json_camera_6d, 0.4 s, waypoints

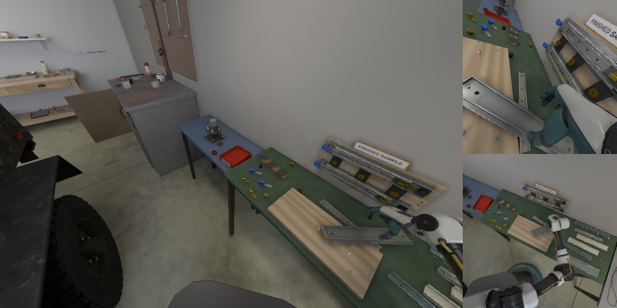R 564 284 606, -10 75 65, 0 -65 76, 61, tips 15 8 124, 23 85 125, 6 85 126, -10 40 66, -22 39 59. Base. Camera 698, 0 -77 -64
{"arm": {"position": [0.564, 0.284, 0.606], "rotation": [-0.995, -0.074, -0.061, 0.002, -0.653, 0.757], "gripper": 0.061, "thumb": [0.015, 0.008, 0.124], "index": [0.023, 0.085, 0.125], "middle": [0.006, 0.085, 0.126], "ring": [-0.010, 0.040, 0.066], "little": [-0.022, 0.039, 0.059]}, "base": [0.000, 0.000, 0.000]}

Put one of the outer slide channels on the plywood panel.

{"arm": {"position": [0.562, 0.328, 0.637], "rotation": [-0.996, -0.069, -0.056, 0.003, -0.654, 0.757], "gripper": 0.062, "thumb": [0.014, 0.009, 0.124], "index": [0.024, 0.085, 0.126], "middle": [0.006, 0.085, 0.126], "ring": [-0.010, 0.040, 0.066], "little": [-0.021, 0.039, 0.059]}, "base": [0.000, 0.000, 0.000]}
